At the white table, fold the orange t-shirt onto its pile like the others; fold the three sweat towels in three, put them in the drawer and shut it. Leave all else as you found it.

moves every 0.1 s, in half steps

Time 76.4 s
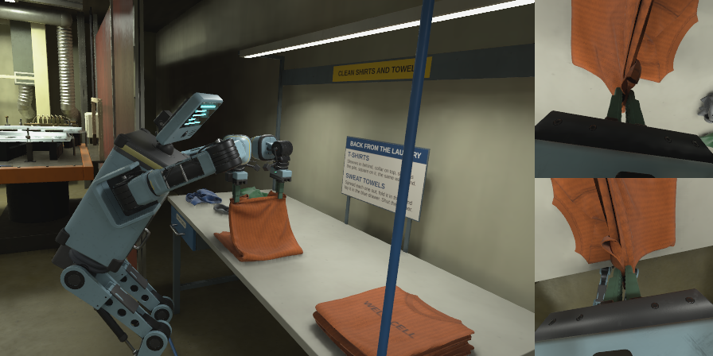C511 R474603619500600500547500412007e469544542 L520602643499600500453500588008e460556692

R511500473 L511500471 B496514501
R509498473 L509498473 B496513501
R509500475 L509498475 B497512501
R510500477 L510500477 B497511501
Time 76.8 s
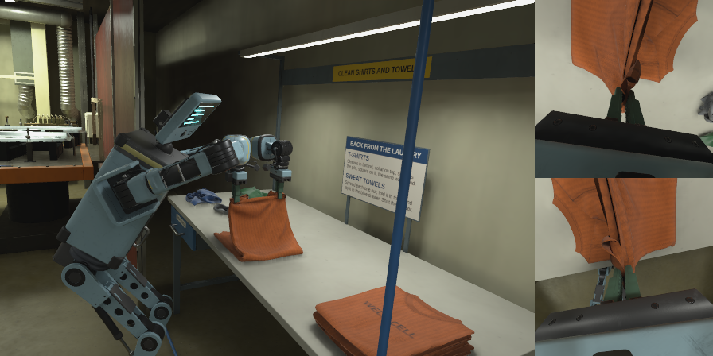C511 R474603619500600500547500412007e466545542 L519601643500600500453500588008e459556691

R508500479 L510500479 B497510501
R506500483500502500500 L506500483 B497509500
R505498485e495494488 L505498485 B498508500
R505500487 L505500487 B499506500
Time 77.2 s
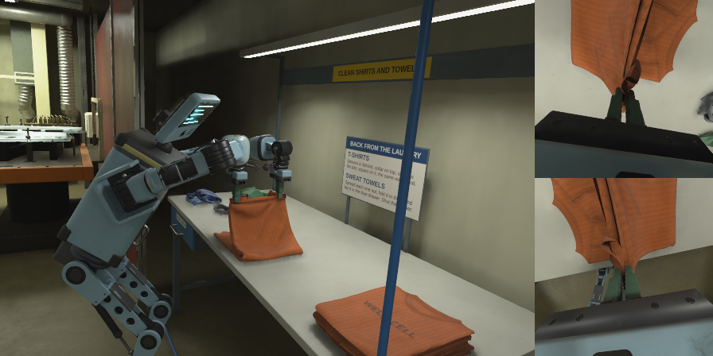C511 R474602619500600500547500412007e464545543 L519601643500600500453500588008e458557690

R505500489 L505500489 B499505501
R503500492 L503500492 B499503501
B499502500
hold
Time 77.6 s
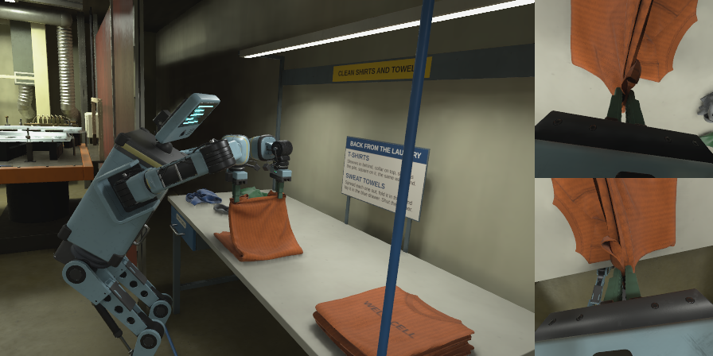C511 R474602619500600500547500412007e464545543 L519601643500600500453500588008e458557690

L502500500
hold
hold
R500500500
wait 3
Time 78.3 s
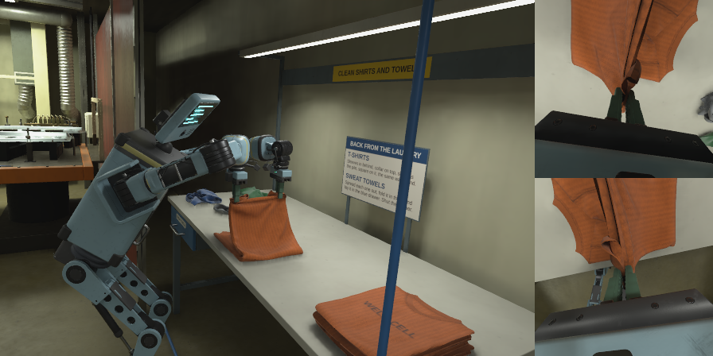C511 R474602619500600500547500412007e464545543 L519601643500600500453500588008e458557690

Re504508500
Re512526499
Re518544496
R500500500e518548500
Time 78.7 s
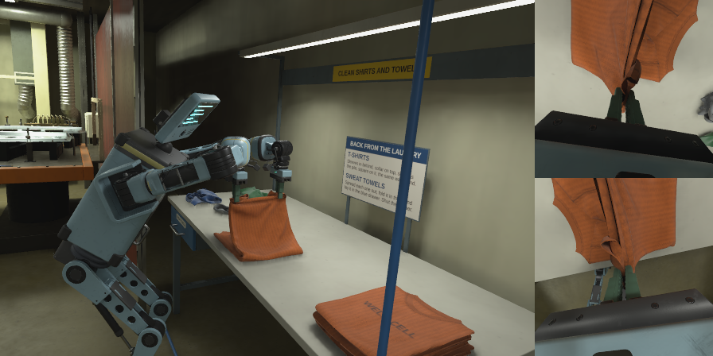C511 R474603619500600500547500412007e466550543 L519602643500600500453500588008e458557690

Re516546500
R496504504e513534509 L496504504
R491516513496500498500e510520519 L491514513496500498500
R488524521494500497500 L486524520494502497500
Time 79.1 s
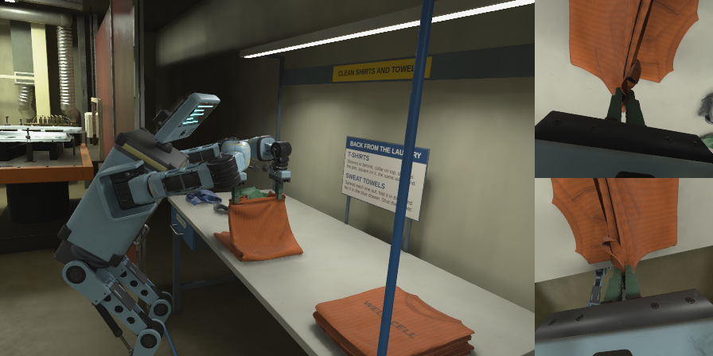C511 R473605620501600498547498412007e469557544 L518603645501600498453502588008e458557693

R487528527494502497500 L484530524494502497500
R485532528494502497500 L485532526494502497500
R483534526494502497500 L485534526492500497500
R483536528492500497500 L483536526492500497500
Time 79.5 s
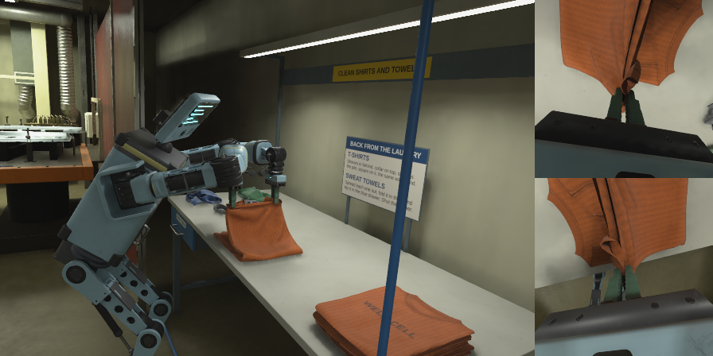C511 R470612626503600493546492411007e470559552 L515611651503600493454508588008e456561705

R483540530491500495500 L483538526491502495500
R483540528491502495500 L483540526491502495500
R483542526491502495500 L483542526489502495500
R485542528491500495500 L482542524489500495500
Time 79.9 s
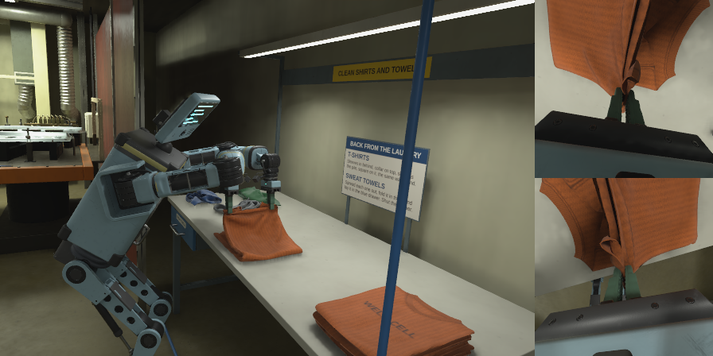C511 R466621632507599486545485412007e471561563 L512620656507599486455516588008e453566717

R485544528489500495500 L484544524489500495500
R485546526489500493500 L486546524489500495500
R484546524489500493500 L486546524487500495500
R488544521489500495500 L486544522487500493500
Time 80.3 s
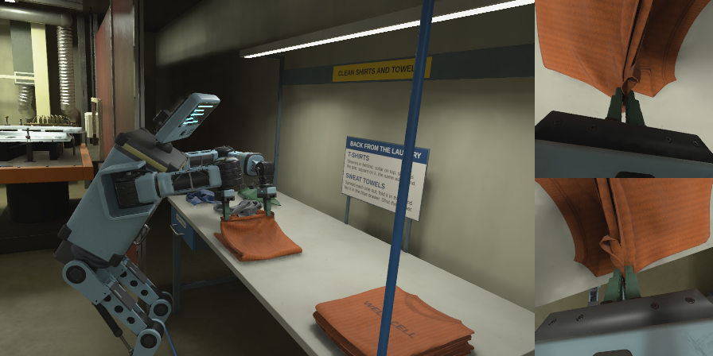C511 R463630638511597478544475413007e470564574 L509629661511597478456524586008e449572728

R488542519489500495500 L488540517487502493500
R490542517489500493500 L489540515489500495500
R489538515489500493500 L491538515489500495500
R491534515489500495500 L491536513489500495500
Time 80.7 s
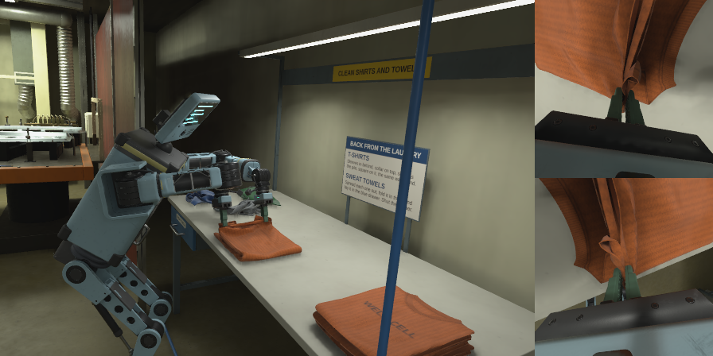C511 R461639641515594470542466416007e468568584 L507638665515594470457533584007e444578735

R493532513491500495500 L493532511489500495500
R495530509491500495500e491526531 L495528509491500495500
R495526507492500497500 L495526507491500495500e484512518
R495518507496500496500 L496518504
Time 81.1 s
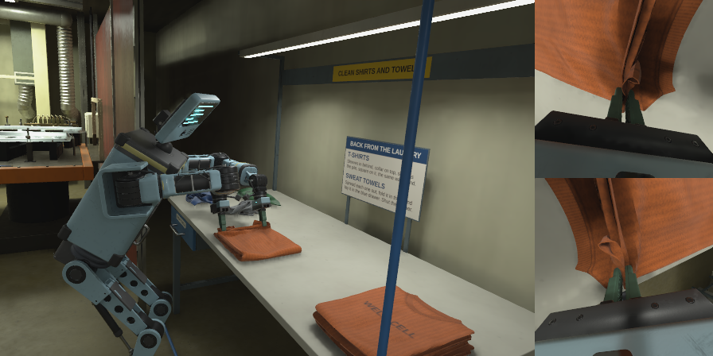C511 R460645643517592464541460418007e466573591 L506644667518592465458540582007e440583740

R498508504 L498508502
R500502500500500500500
hold
hold
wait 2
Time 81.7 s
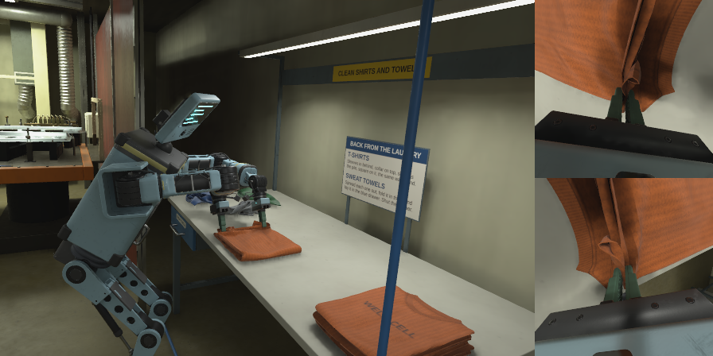C511 R460645644518591464541460418007e466574592 L506645667518592464459540582007e440583740

hold
hold
R500500500500500500517 L500500500500500500517
hold
hold
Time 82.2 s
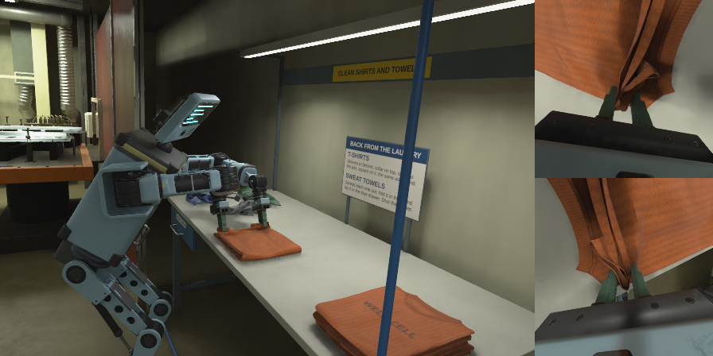C511 R460645644518591464541460418024e466574592 L506645667518592464458540582024e440583740

L500498500
hold
hold
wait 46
R497496506502500502507 L497498506502500502506
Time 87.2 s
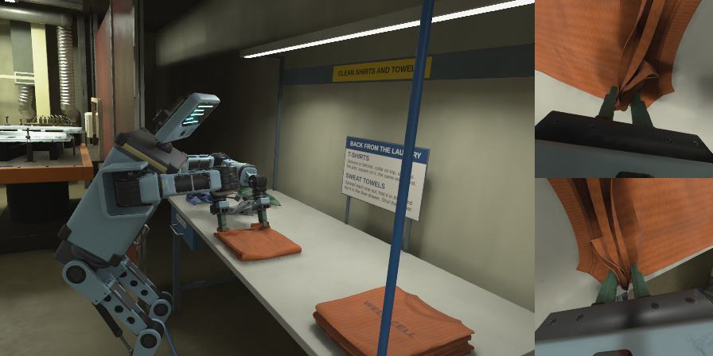C511 R460645644518591464541460418024e466574592 L506644667518592464459540582024e440583740

R493492511504500504515 L493494513504500502515
R489490513506500503500 L492492517506500503500
R489490515508500503510 L492490519509500505510
R489492515511500505500 L492490517509500505500
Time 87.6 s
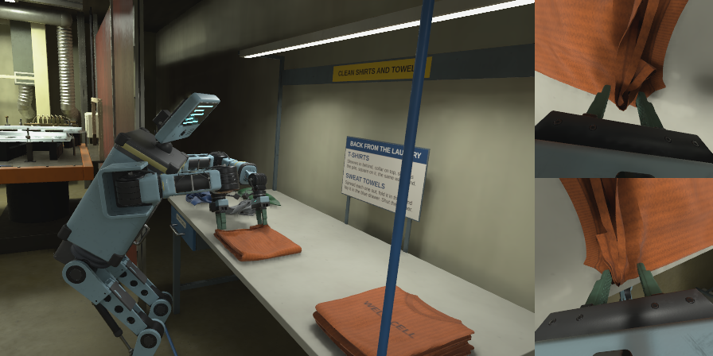C511 R458644647516593468542464417049e466573592 L504643670516593468458536583049e439581741

R489492515511500505505 L492492517511500505504
R489492513509500505500 L492494517511500505500
R489492513509500505503 L494492517511500505504
R489496513509500505500 L494494517509500505500
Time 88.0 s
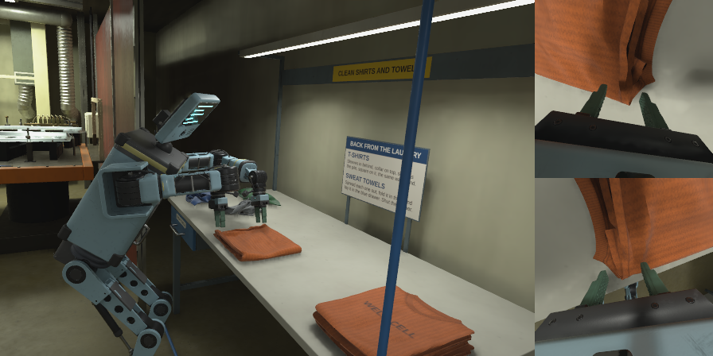C511 R456642649513596475543472414057e466573590 L502641674513596475456528586057e439579741

R491496511509500505503 L495496513509500505503
R493496507509500505500 L497498512509500505500
R494498505506500503500 L497498510506500503500
R496500504504500502500 L499498506504500502500
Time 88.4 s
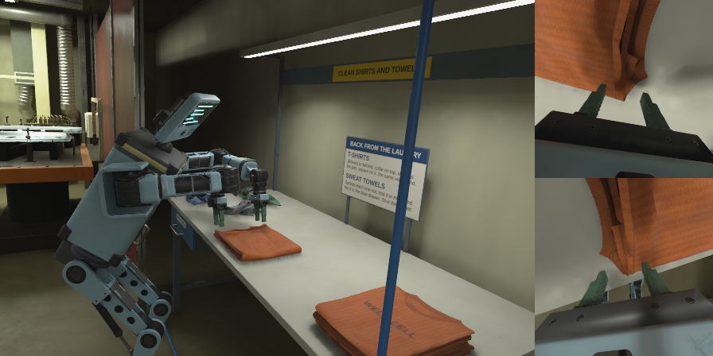C511 R454641651509598481544478413060e467574589 L502640676510598481456522587060e440577740

hold
hold
hold
R501504494 L504506496
R503510490 L508512495
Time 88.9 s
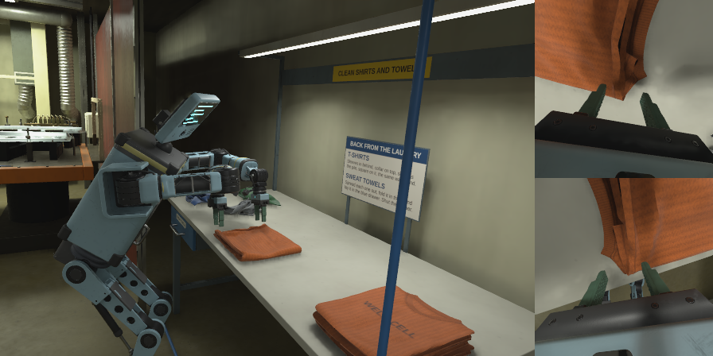C511 R454641651509598481544479413060e467574588 L502641677509598482456521587060e440577739

R505516489 L510516495
R505518489 L509518493
R503518492 L508518495
R503520494 L506518497
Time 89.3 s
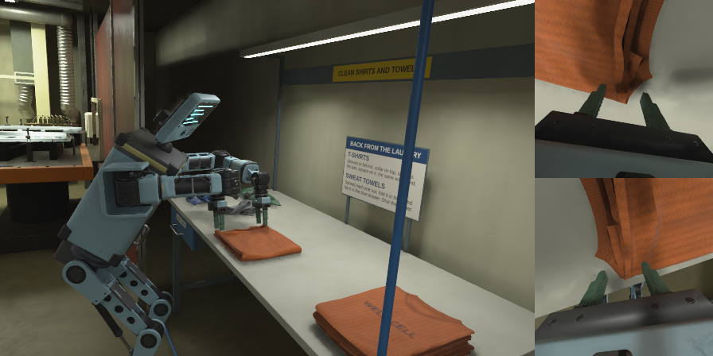C511 R455645649509598481544479413060e468576587 L504644675509598482456521587060e442579738

R504520496 L504520498
R502520496 L502520498
R500518498 L500518498
R500516500 L500516498
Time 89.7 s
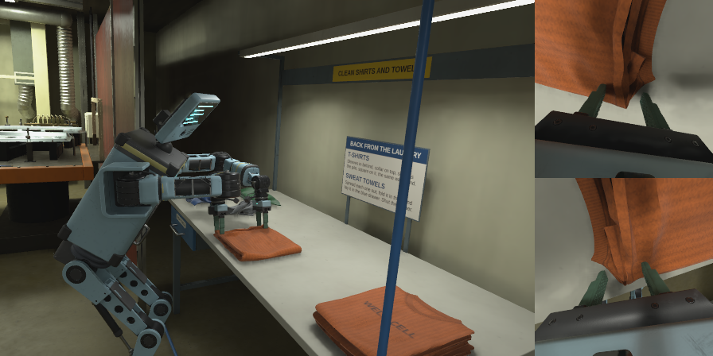C511 R455649648509598481544479413060e468578586 L504648675509598482456521587060e442581737

R500514502 L500514500
R500512500 L500512500
R500512500 L500512500
hold
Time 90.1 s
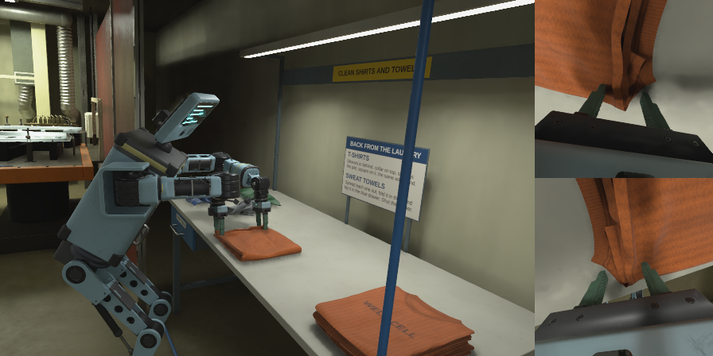C511 R455650648509598482544480412060e468579586 L504649675509598482456520587060e443582737

hold
hold
hold
R502512498500500500495 L502512498500500502494
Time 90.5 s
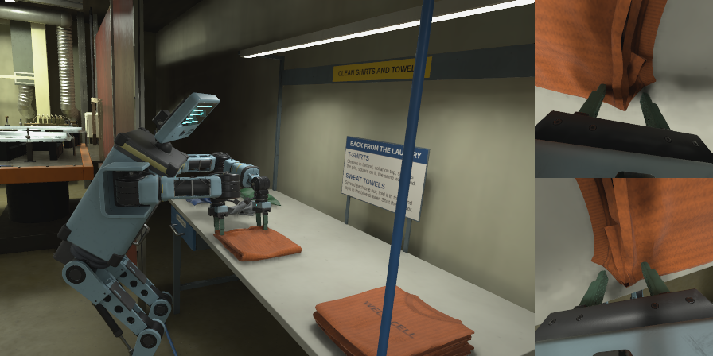C511 R455650648509598483544480412059e468579586 L504649675509598483456519587060e443582736

R502512496504500502489 L504512498502500502488
R505510491504500502500 L504512496504500502500
R505508489504500504492 L505512493504500504482
R507508489 L505510493504500502500
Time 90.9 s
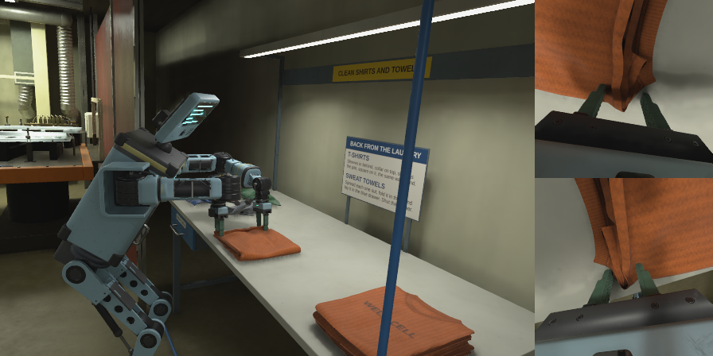C511 R455651648507599487544485412041e469580583 L504650674506599487455515588061e445581734

R505506493502500502495 L505510491502500500475
R505506493 L505508489
R503506494500500500493 L504506496498502500490
R503506494 L502508500498500502493
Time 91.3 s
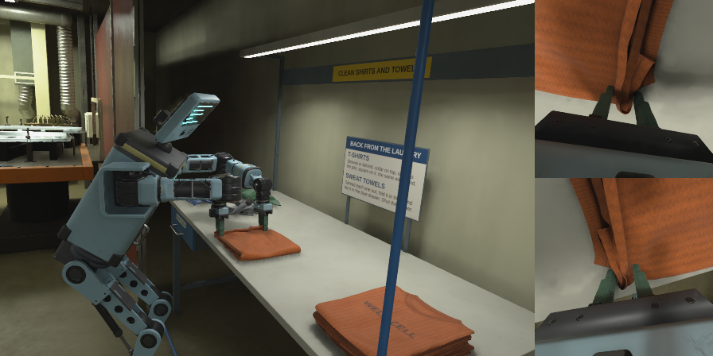C511 R456651646507599487544485412030e470580581 L505650672507599487456515588031e446581732

R504508496500498502493 L502508498500500502490
R504508496 L502508498
R502508496500500502493 L502510498502500500490
R503508494 L502510498
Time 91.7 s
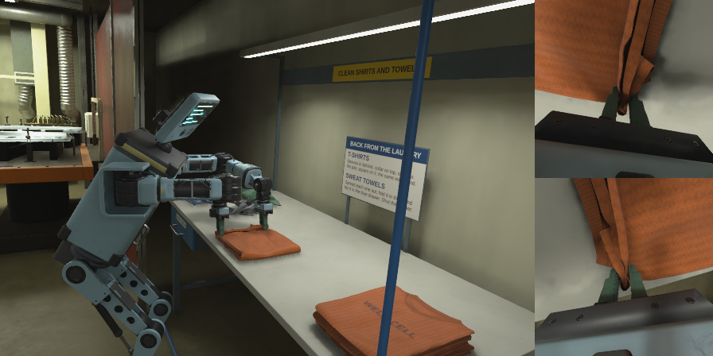C511 R457651646506599487545486412019e470580580 L506650672507599487455515588018e446581731

R503510494500500500492 L502512498500500502493
R503510494 L502512498
R503510492500500500495 L502512496502500502493
R505510491 L502512496
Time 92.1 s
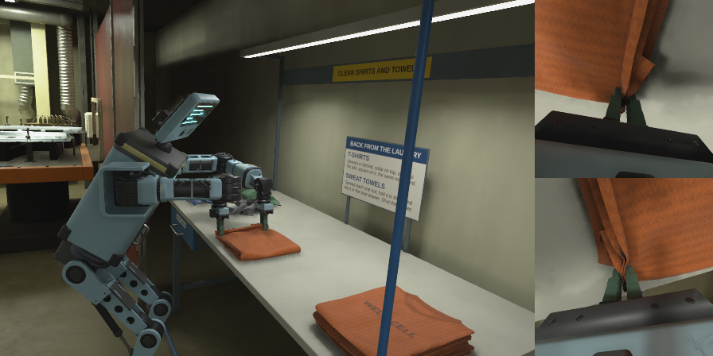C511 R457651645507599487545486412010e470580579 L506650671507599487456515588011e447581731

R505510491500500502495 L502514496502500502495
R505510493500500502495 L502514496500500502495e507498491
R503512494 L502514496500500502495
L502514498500500502495
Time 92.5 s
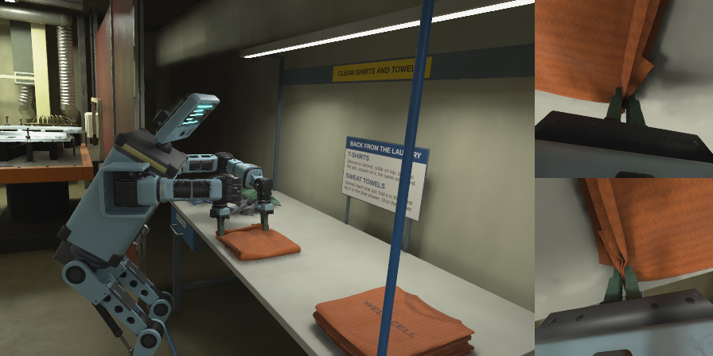C511 R457651644506599488545486412007e471580578 L507649670507599487456515588009e448580730

L500514500500500502495
hold
hold
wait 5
R503496494500500502500 L502500496502498504500
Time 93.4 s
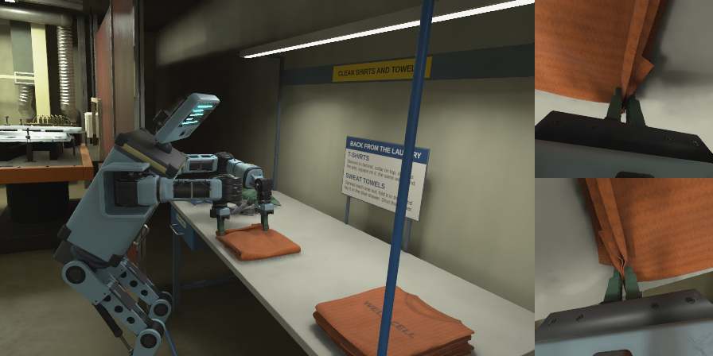C511 R457651644506599488545486412007e471580578 L507649670507599487455515588009e448580730

R505480491502500502500 L505484491504498504500
R507470487504500502500 L507472485506498503500
R507464485504498504500 L509466485506500503500
R507460485506498503500 L509460485506500503500
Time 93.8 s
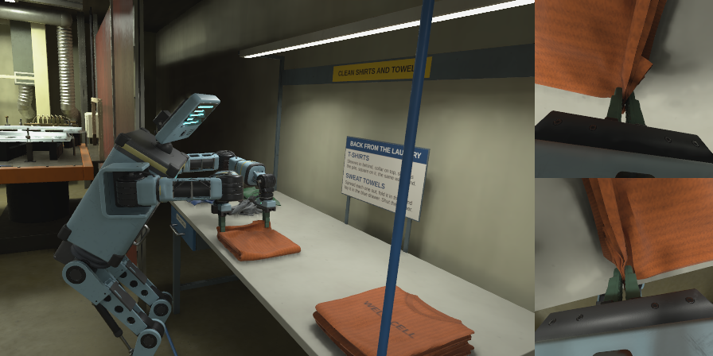C511 R459644641504600491546490412007e472577573 L508643667504600491455510589008e450577726

R507458485506500503500 L509460485506500503500
R507460485504502504500 L509460485
R507462485504500504500 L509460487504500502500
R507466487 L507466489506498503500
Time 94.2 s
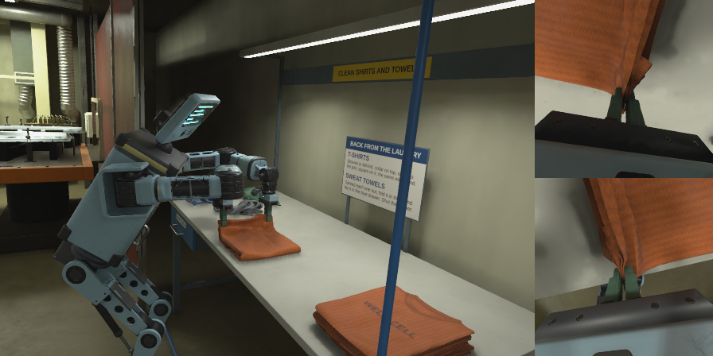C511 R460635638502600495546495411007e472573566 L510635664502600495454505589008e452573721

R507472489502500502500 L505472489
R501486494502500502500 L503484494502500502500
R500496498
hold
hold
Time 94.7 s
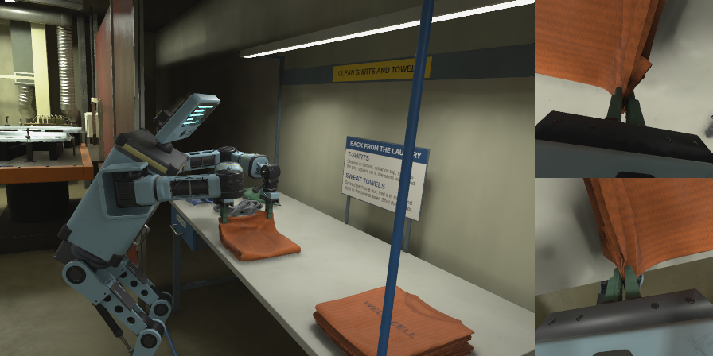C511 R461633637502600497546496411007e472572564 L510632663501600497454504589008e453571718

hold
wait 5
R503488494 L503488494
R509476485502500502500 L509476487502500500500
R512468481 L512468481
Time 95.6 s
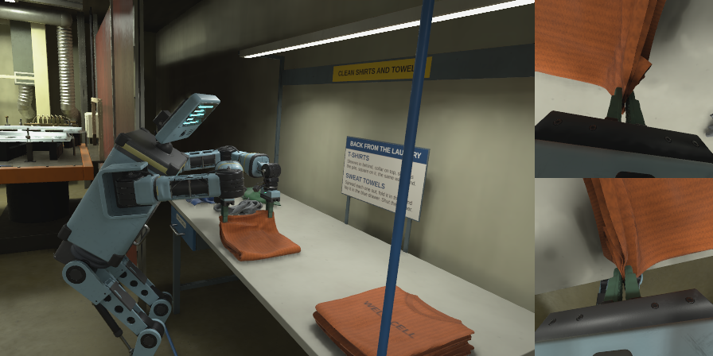C511 R462630636501600497546497411007e472571561 L511629662501600497454503589008e454570717

R510466479e498476476 L512466479502500500500
R510464481 L512464481
R510464481 L510462481502500502500
R510464479502500502500 L510464481
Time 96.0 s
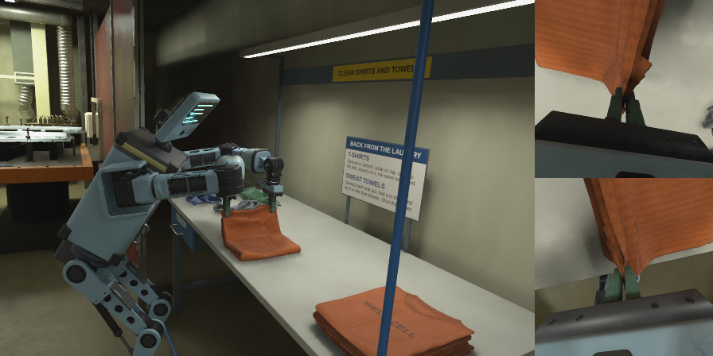C511 R464622631501600498546497411007e472566556 L513622657501600498454502589008e456566711

R510460479 L512460479502500500500
R510458479 L512458481
R510456481 L510456483502498500500
R510456481 L508456483
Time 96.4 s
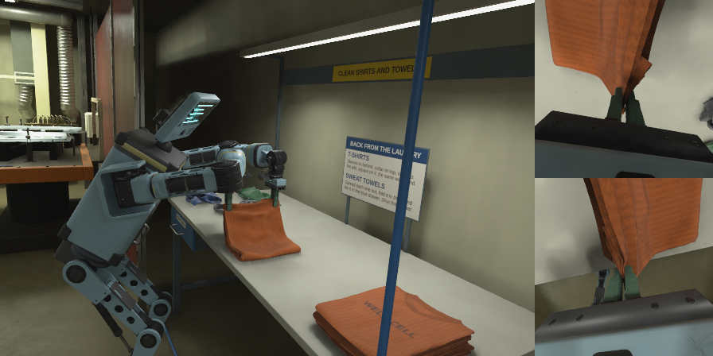C511 R466613627501600499546499411007e471562551 L515612653501600499454501589008e457562705

R508456481502500502500 L508456481
R506456481 L508456483502500502500
R504454483500498500500 L507452485
R505452485 L505452489
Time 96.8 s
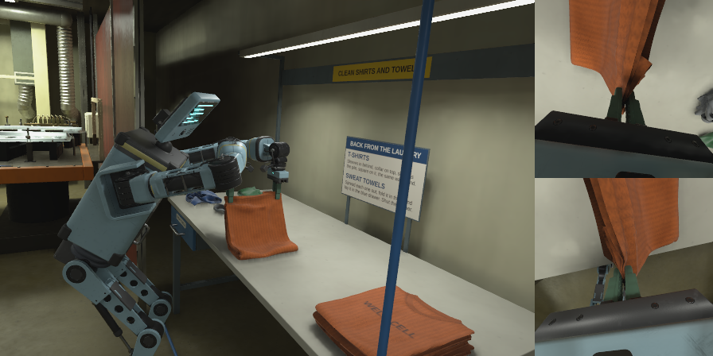C511 R468604623500600500547500411007e469558547 L517603649500600500454500589008e457558698

R503450488 L503450492500498500500
R503448488500498502500 L501448492500496500500
R503446486500494502500 L499446494502494500500
R504446483500492500500 L498444496500492498500
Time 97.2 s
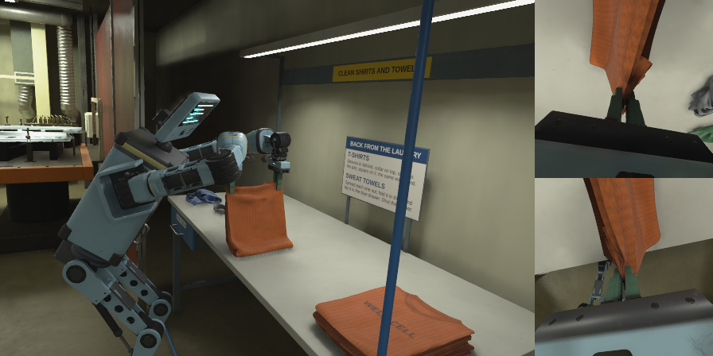C511 R468593620499600500549500413007e468553545 L517592647500600500451500587008e456553693

R504442483500492500500e481458488 L496442496500492498500
R502444482498490500500e476452484 L494444501500490500500
R502446482498488500500e478460486 L492446501500488500500
R502450482500488500500 L490448501500486500500
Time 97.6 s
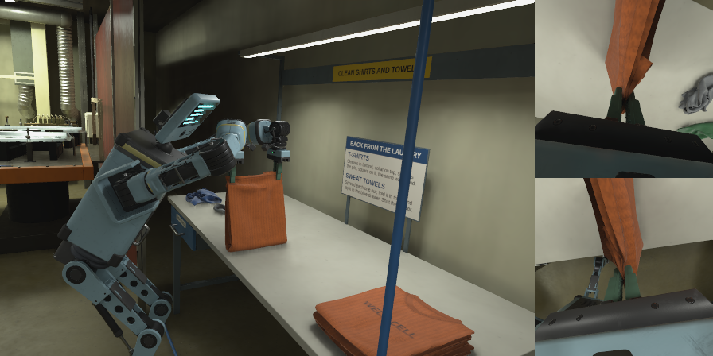C511 R469580616500600500555500416007e463545543 L516580647500600500445501584008e455547690

R502454480500486500500 L486454503502486500500
R502462482500486500500 L486462503502486500500
R500470482500486500500 L484470504500484500500
R500476484500484500500 L483476506500484500500
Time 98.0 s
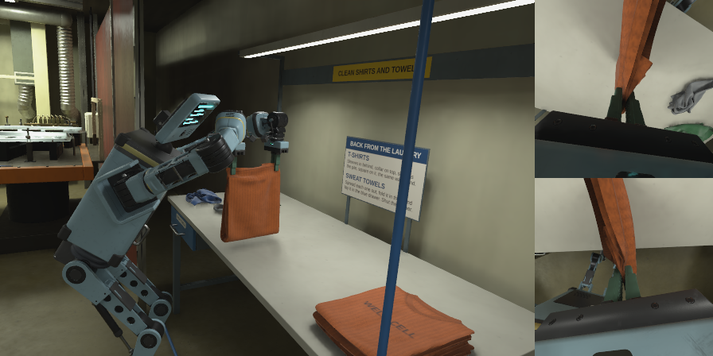C511 R469573613500600500562500422007e462542540 L513572647500600500438500578008e453543689

R500480484498484500500 L479480508500484500500
R500482484498482500500e491488487 L477482508500482502500
R500482482500480500500e484478482 L475482509500480502500
R500484482500480500500e486484483 L471482509500478500500
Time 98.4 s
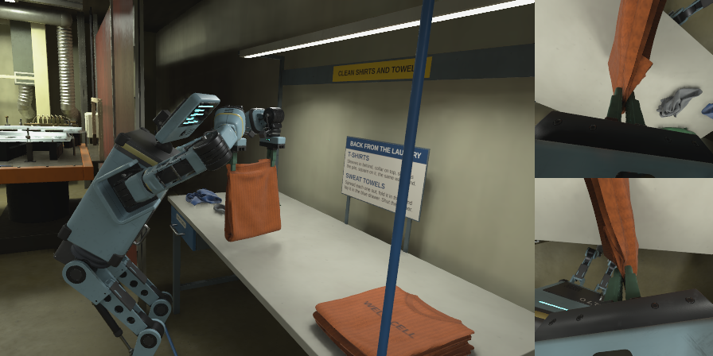C511 R469568609500600500573500431007e460540538 L508567649500600500427499569008e451540694

R500486482500478500500 L467486509500478500500
R500486484500478500500 L465488512498478500500e482482536
R502486484498476500500 L465486512498476500500
R503488486498474500500 L461486510500474500500
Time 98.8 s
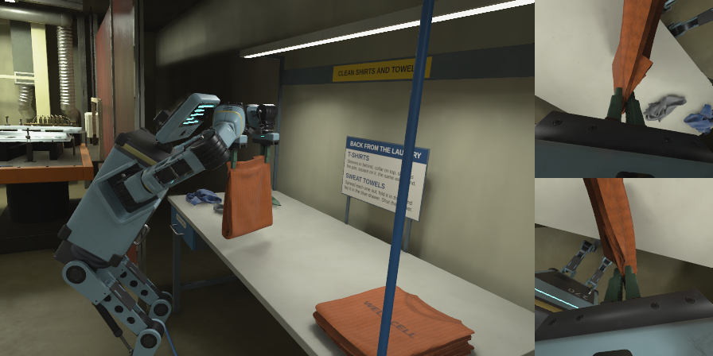C511 R470565605500600500583500445007e459539535 L500564652500600500417500555008e447536701

R503488486500474500500 L459488510500474500500
R503490486500474500500e493494489 L459490510500474500500
R503490488500474500500e487486487 L457490508500474502500
R501492490500474500500e491490491 L454492507500474502500
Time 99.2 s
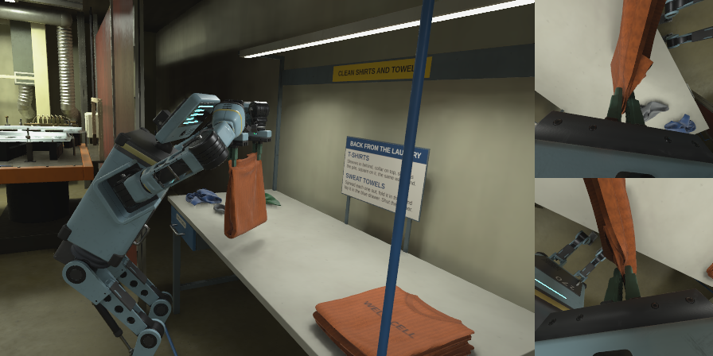C511 R470563602500600500592500462007e457539533 L491562654500600500408500539008e443534708

R501494492498474500500 L454494507500472500500
R503494494498474500500 L454494507500472500500
R504494496500474500500 L454494507500474500500
R504496496500474500500e496496496 L454494507498474500500
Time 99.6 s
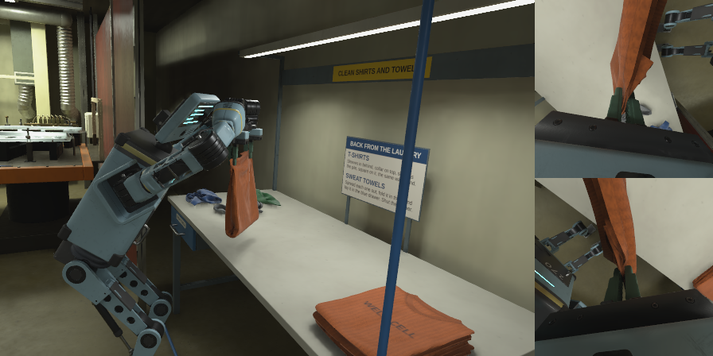C511 R471561601500600500598500480007e458539533 L482560655500600501402500520008e438531715

R504496496500474500500e489486495 L454496505498474500500
R504496498500474500500 L454498503500474502500
R504498500500476500500 L456498502500476502500
R504500502500478500500 L460498500500478502500
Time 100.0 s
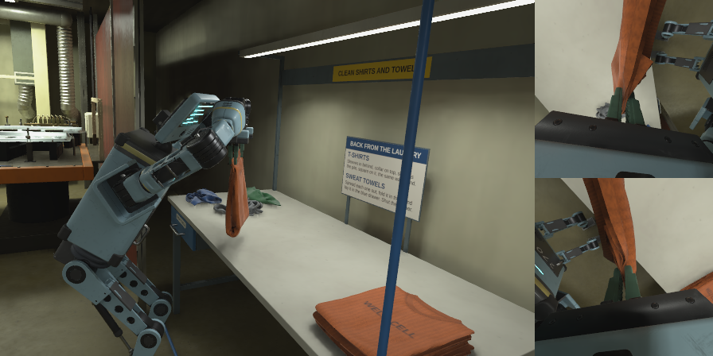C511 R471561600500600500600500499007e457538532 L472560656500600500400500501008e433529719

R502498502500480500500 L464498500500480500500
R500498502500488500500 L478500500500486500500
hold
hold
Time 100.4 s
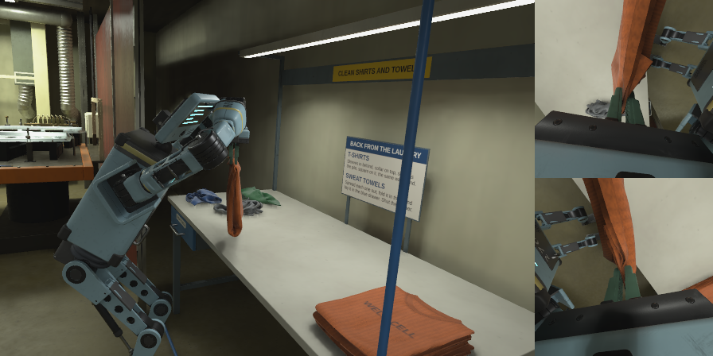C511 R472560601500600500600500508007e458539533 L467560656500600500400500491008e431528721

hold
hold
R498500500500498500500
hold
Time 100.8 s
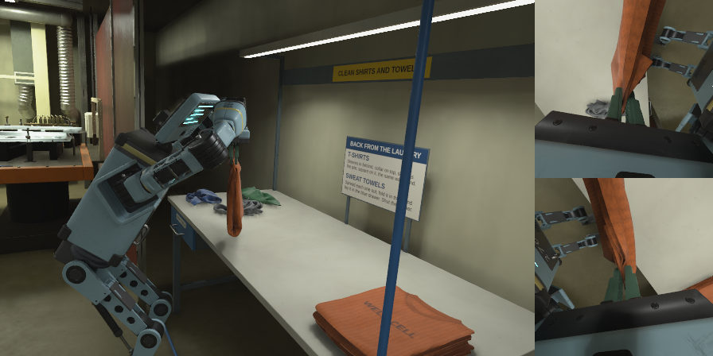C511 R472561601500600500600500508007e458539533 L467560656500600500400500492008e431528721

hold
hold
hold
hold
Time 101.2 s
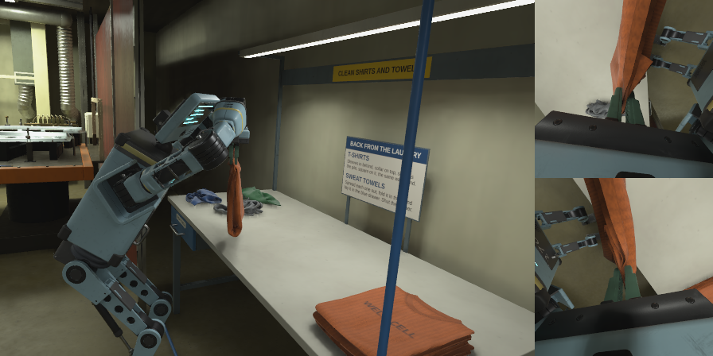C511 R472561601500600500600500509007e458539533 L467560656500600500400500492008e431528721

hold
hold
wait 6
B500499500
B500497501
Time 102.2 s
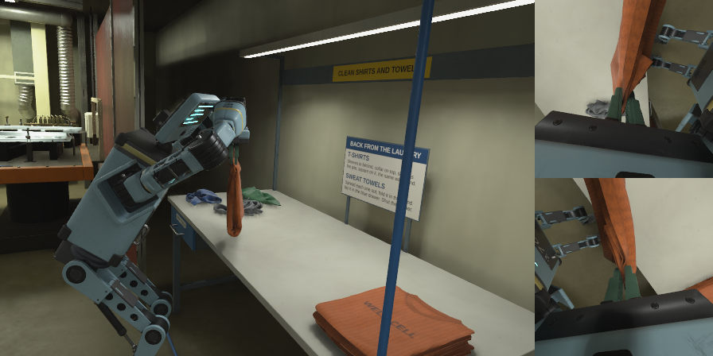C511 R472561601500600500600500509007e458539533 L467560656500600500400500492008e431528721

B501495501
B501492502
R502500498 B501490502
B501488503
